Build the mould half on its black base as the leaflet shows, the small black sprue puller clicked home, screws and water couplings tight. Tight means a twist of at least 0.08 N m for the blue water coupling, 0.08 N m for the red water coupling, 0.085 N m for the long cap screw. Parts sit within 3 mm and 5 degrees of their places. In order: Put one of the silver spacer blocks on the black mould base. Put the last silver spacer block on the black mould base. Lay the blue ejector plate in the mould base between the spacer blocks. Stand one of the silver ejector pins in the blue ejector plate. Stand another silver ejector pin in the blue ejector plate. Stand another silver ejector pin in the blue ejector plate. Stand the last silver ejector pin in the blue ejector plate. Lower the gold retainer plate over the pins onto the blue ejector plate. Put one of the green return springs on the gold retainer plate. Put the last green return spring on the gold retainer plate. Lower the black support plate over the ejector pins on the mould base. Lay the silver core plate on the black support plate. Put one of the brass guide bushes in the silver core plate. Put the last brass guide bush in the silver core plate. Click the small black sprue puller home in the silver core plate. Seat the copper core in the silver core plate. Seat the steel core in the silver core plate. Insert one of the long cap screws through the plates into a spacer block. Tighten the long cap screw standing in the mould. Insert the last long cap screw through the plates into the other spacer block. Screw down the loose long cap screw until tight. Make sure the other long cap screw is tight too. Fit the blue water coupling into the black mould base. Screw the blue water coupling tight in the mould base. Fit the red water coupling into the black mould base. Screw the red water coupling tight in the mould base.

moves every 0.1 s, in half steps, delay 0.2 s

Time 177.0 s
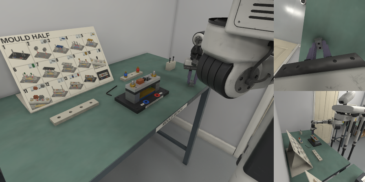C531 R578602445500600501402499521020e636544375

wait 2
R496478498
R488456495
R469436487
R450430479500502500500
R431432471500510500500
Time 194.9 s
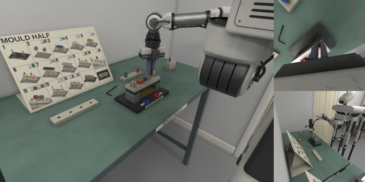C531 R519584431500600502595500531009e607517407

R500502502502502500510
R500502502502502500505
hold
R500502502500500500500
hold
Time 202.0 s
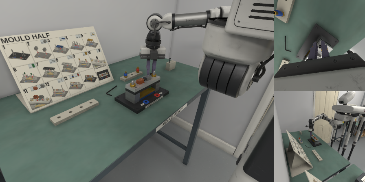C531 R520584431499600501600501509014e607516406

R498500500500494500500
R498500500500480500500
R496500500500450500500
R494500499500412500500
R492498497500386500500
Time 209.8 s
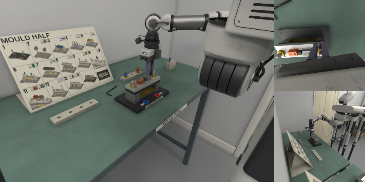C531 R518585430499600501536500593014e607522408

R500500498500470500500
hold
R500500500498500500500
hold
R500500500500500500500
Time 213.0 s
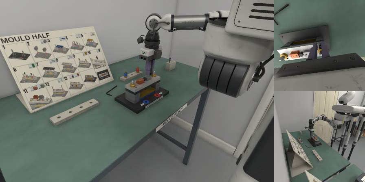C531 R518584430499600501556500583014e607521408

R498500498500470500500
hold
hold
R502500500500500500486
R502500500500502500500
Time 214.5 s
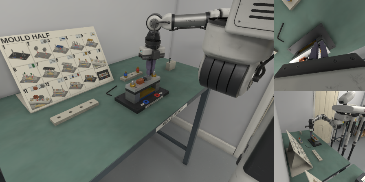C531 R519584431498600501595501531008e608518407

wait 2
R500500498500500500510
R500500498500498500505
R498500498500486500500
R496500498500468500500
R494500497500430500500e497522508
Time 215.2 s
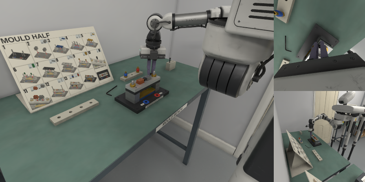C531 R520584431499600501600501509008e608516406

R494500497500396500500
R492500495500378500500
R493500493500374498500
R495500491500374498500
R497500492500382500500
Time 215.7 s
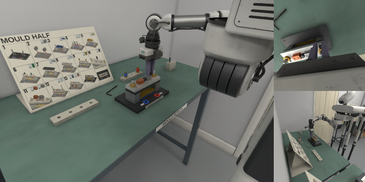C531 R518584430499600501556500583013e607522408

R500500496500424500500
R500500498500468500500
hold
R500500500
R500500500500502500486
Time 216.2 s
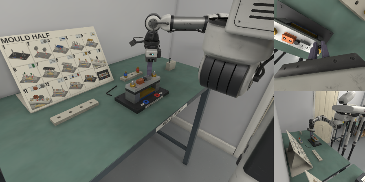C531 R518584429499600501503499600013e607524409

hold
R500500500500504500500
R502500502500514500500
R502500502498530500500
R502500502498568500500
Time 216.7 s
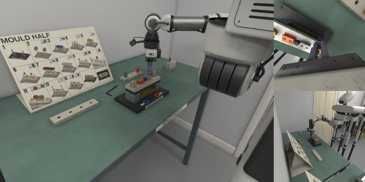C531 R518584429499600501507499600009e607524409

R504500504500604500500e502488496
R506500505500622500500
R508500505500626500500
R508500503498628500500
R508500501498620500500
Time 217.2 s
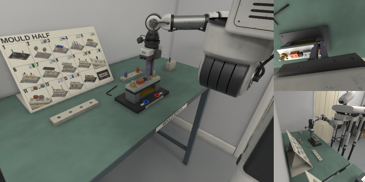C531 R518584431499600501572500569008e607522408

R506500499498578500500
R502500498500532500500
hold
hold
R500500496500500500510
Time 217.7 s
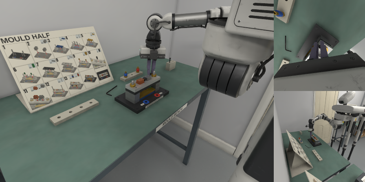C531 R520584431499600501600501509008e608516406

R500500496500498500505
R498500496498488500500
R498500496498468500500
R494500495498430500500
R492500497500396500500
R492500495500380500500
R495500493500376500500
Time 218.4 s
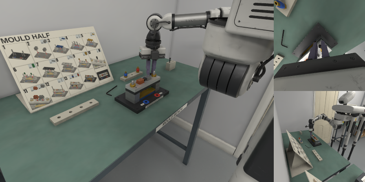C531 R519584431499600501595501532013e607518407

R495500491500374500500
R497500492500382502500e502530504
R498500496500424500500
R500500498500470500500
R500500500500494500500
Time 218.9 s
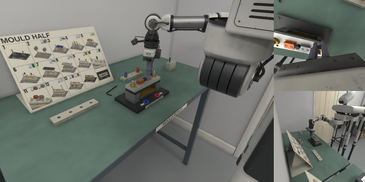C531 R518584429499600500517500599013e607524409

hold
hold
R500500500500502500486
R500500500500504500500
R500500500500514500500
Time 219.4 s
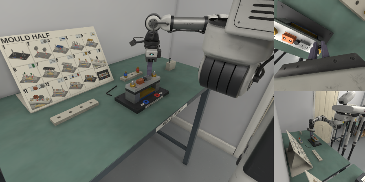C531 R518584429499600500503500600013e607525409

R500500502500530500500
R502500504500568500500
R504500504500602500500
R505500507500622500500
R508500505500626500500
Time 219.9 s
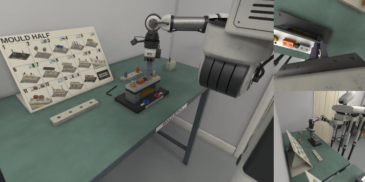C531 R518584430499600500527500596008e607524409

R508500503498628500500e503478492
R508500501498618500500e501482494
R506500499498576500500
R502500498500532500500
hold
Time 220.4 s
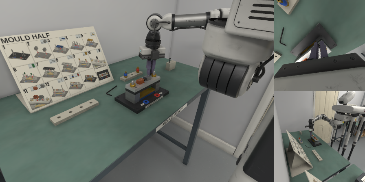C531 R519584431499600501598501522008e608518407

hold
R500500498500500500510
R500500498498498500506
R498500498498486500500
R496500500500468500500
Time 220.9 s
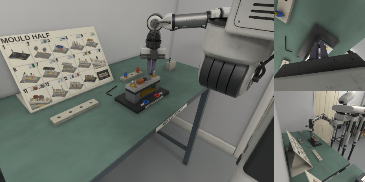C531 R520584431499600501600501508008e608517406

R494498499500430500500
R494500497500396500500
R492500495500378500500
R493500493500374500500
R495500491500374500500
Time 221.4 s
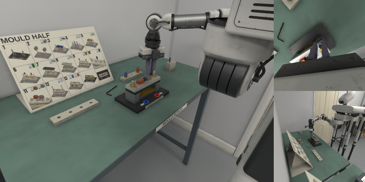C531 R519584431499600500580501560014e607521408

R499500492500382500500
R499500494500424500500
R500500498500470502500
hold
R500500500500500500500
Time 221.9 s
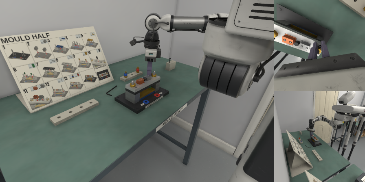C531 R518584429499600500504500600014e607525409

hold
R500500500500500500486
R500500500500502500500
R500500500500504500500
R500500500500514500500
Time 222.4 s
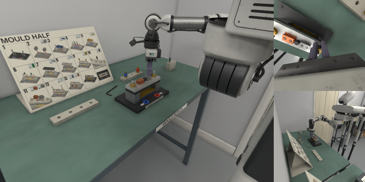C531 R518584429499600500503500600014e607525409

R502500502500530500500
R502500502500568500500
R504500504500602500500e500484496
R505500507500622500500
R508500505498626500500
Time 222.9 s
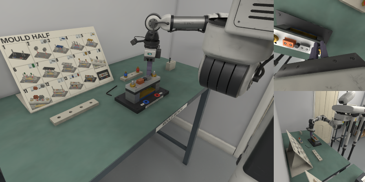C531 R518584430499600501527500596009e607523409

R508500503498628500500
R508500501498620500500e503478492
R506500499500578500500e498488496
R502500498500532500500
hold
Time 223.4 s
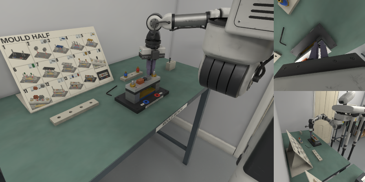C531 R520584431498600501599501514009e608517406

hold
R500500498498500500510
R498500498498498500505
R498500498498488500500
R496500498500468500500
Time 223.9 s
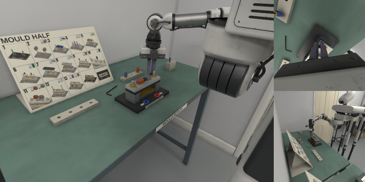C531 R520584431499600501600501508009e608517406

R494500495500430500500
R492500495500396500500
R492500495500380500500
R495500493500376500500
R495500493500374500500
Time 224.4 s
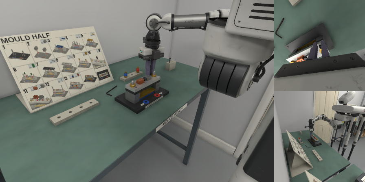C531 R519584430499600501580501560014e607520407

R497500492500382500500
R498500496500424500500
R500500498500468500500
hold
hold
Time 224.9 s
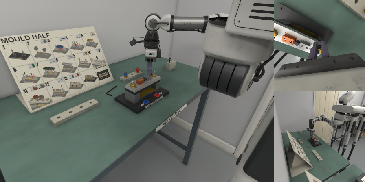C531 R518584429499600500504500600014e607524409

R500500500500502500486
R500502500500504500500
R500502500500514500500
R502500502500532500500
R502500502498568500500
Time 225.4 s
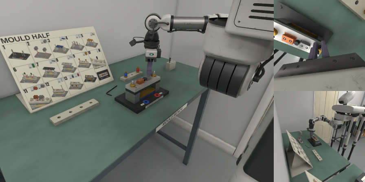C531 R518584429499600500505500600013e607524409

R504500504500604500500e502488496
R505500507500622500500
R508500505500626500500
R508500503498628500500
R508500501498620500500
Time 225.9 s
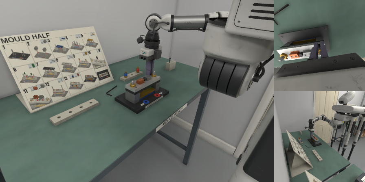C531 R519585431499600501579500561008e607521408

R506500499498578500500
hold
hold
R500500498500502502500
hold
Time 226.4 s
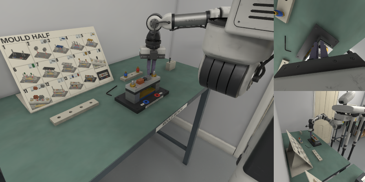C531 R520585431499600501600501509008e607517407

hold
R500500498498500500510
R500500498498498500506
R498500496500488500500
R496500496500468500500
R494500495500430500500
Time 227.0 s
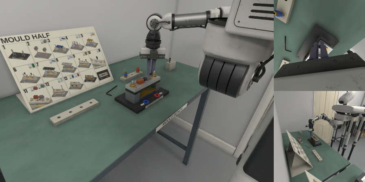C531 R520585431499600501600501509008e607517407

R492500497500396500500
R492500495500380502500
R495500493500376500500
R497500494500374500500e501530506
R497500494500382500500
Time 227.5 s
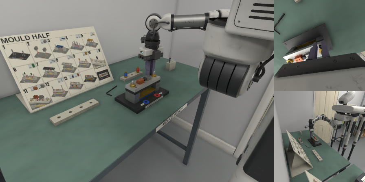C531 R518585430499600501573500568014e607520408

R498500496500424500500
R500500496500468500500
hold
R500500500
R500500500500502500486
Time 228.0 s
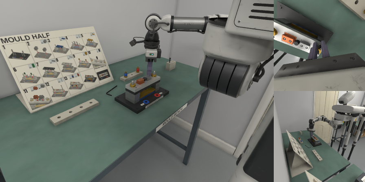C531 R518584429499600501503500600014e607525409

hold
R500500500500504500500
R500500502500514500500
R500500500498530500500
R502500502498568500500
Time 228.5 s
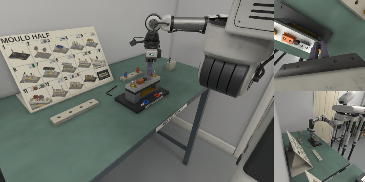C531 R518584429499600501505499600008e607525409

R501500506498602500500
R503500506500622500500
R506500505500626500500
R508500503500628500500e503478492
R508498503498618500500e503480492
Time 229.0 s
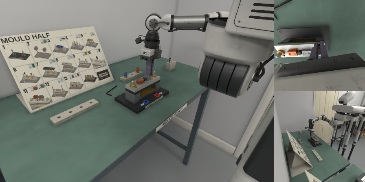C531 R519584431499600501572500569008e607520408

R506498501498576500500e498486496
R502498498500532500500
hold
hold
R500500498500500500510
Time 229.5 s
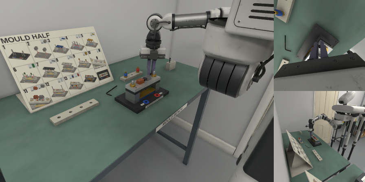C531 R520585431499600501600501508008e608517406

R500500498500498500506
R498500498498486500500
R498500500498468500500
R494500499500430500500
R492498497502396500500
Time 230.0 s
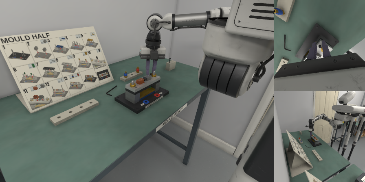C531 R520584431499600500598501518018e608518407

R492500495500378500500
R495500493500374500500
R495500493500374500500
R497500492500382500500
R499500494500424500500
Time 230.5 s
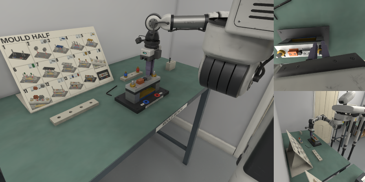C531 R518584430499600500537500593014e607523409

R500500498500470500500
hold
hold
R500500500500500500486
R500500500500502500500
R500500500500514500500
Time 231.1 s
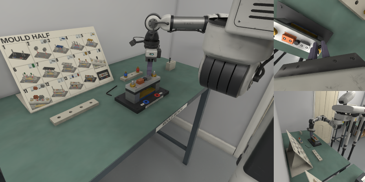C531 R518584429499600500503500600014e607524409

R500500502500532500500e502504500
R502500502498568500500
R504500504500602500500
R505500507500622500500
R508500505500626500500
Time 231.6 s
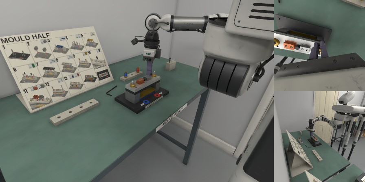C531 R518584430499600500536500593009e607524409

R508500503500626500500
R508500501498618500500
R506500499498578500500
R502500498
R500500498500506500500
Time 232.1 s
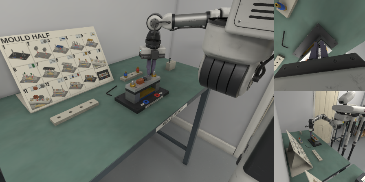C531 R520584431499600501599501514009e608518407

hold
hold
R500500498500500500510
R500500498500498500505
R498500498500486500500
R498500498500468500500
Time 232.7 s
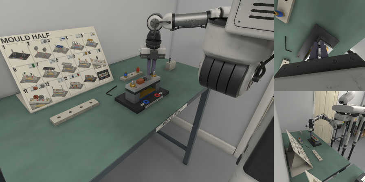C531 R520584431499600501600501508009e608517406

R494500499500432500500
R492500497500396500500
R492500495500378500500
R495500493500374500500e499532508
R495500491500374500500
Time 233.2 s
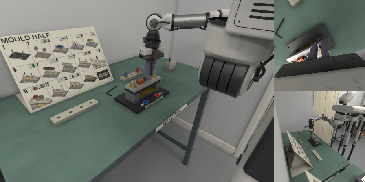C531 R519584431498600501580501560014e607519407

R497500492500382500500
R498500496500424500500
R500500498500470500500
hold
hold
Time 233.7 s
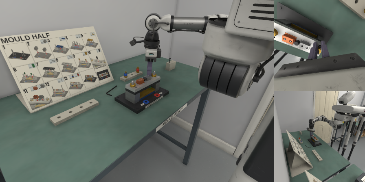C531 R518584429499600500504500600014e607525409

R500500500500500500486
R500500500500504500500
R500500500500514500500
R500500502500530500500
R502500502500568500500
R503500506498604500500
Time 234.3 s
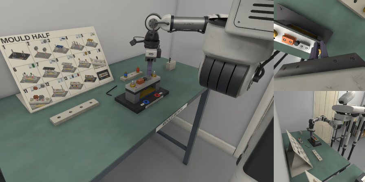C531 R518584429499600500510500600009e607525409

R505500507498622500500
R508500505500626500500
R508500503500626500500e503480492
R508500501500618500500
R506500501498576500500
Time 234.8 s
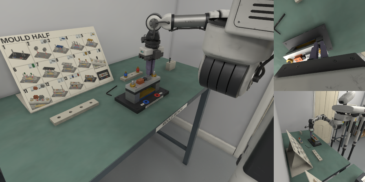C531 R519584431498600501591501541008e608519407

R502500498498530500500
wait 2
R500500498500500500510
R500500498500498500506
R498500498500488500500
R498500498500468500500
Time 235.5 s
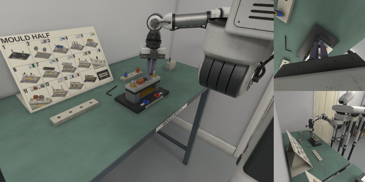C531 R520584431498600501600501508008e608517406

R494500497500430500500
R492500497500396500500
R492500495500378500500
R495500493500374500500
R495500491500374500500
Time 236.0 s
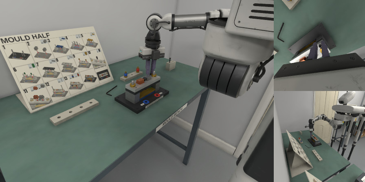C531 R519584431498600501586501551014e607520407

R497500492500382500500
R498500496500424500500
R500502498500470500500
hold
R500500500
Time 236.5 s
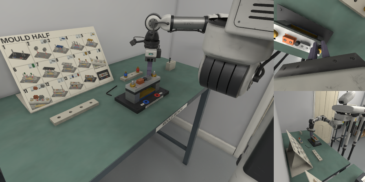C531 R518584429499600500505500600014e607525409

R500500500500500500486
hold
R500500500500504500500
R500500502500514500500
R500500500500530500500
R502500504500568500500e502494498
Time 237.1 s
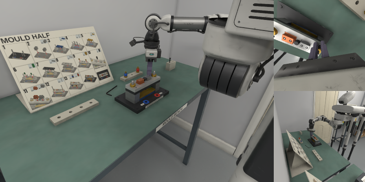C531 R518584429499600500505500600009e607525409

R503498506500604500500
R505498507500622500500
R506498505500626500500
R508498503498626500500
R508498501498618500500
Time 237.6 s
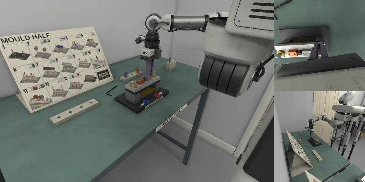C531 R518584431499600501564500576008e607522408

R506498501500576500500
R502498498500532500500
hold
hold
R500500498500500500510
